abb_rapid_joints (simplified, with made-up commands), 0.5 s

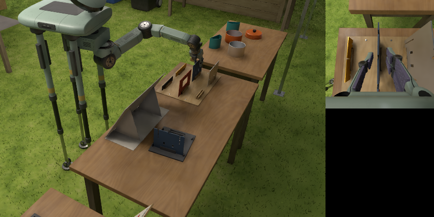R joints -66 108 95 82 102 91 -95, 775 366 120, 9 51 -85, 99 -17 0, 34. Torso joints 609. Base. Camera 1127 -1596 1183, -24 76 -60, 95 32 3
MoveAbsJ [-66.1,108.4,94.6,81.8,102.3,91.0,-94.9], v10, fine, tool0;
g_MoveTo 34.0;
Set_torso [608.5];
Set_base [0.0,0.0,0.0];

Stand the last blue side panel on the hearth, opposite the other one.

g_MoveTo 0.0;
Set_base [0.1,0.0,0.0];
